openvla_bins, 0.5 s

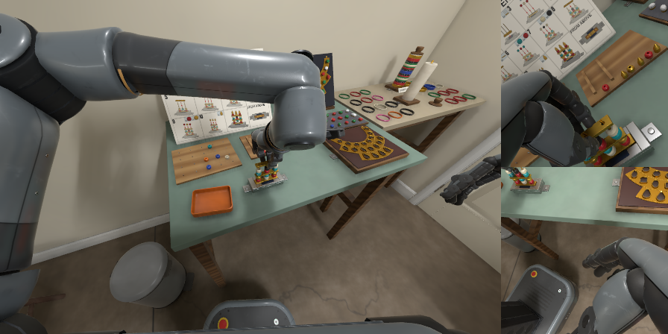R 426 67 286, -44 90 4, -28 -18 94, 96, tips 17 -13 122, 29 106 123, 6 107 125, -18 107 121. L 50 -17 458, -2 65 76, 32 72 -62, 10, tips 17 -34 123, 25 -60 125, 6 -60 124, -13 -41 58. Base. Head -2 46. Camera 1267, 0 -69 -72

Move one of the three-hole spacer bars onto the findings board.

128 128 128 128 128 128 255 128 128 128 128 128 128 128 128 128 128 128 128 126 97 127 128 128 128 0 128 128 128 128 128 128 128 128 128 128 127 127 128 128 128 128 128
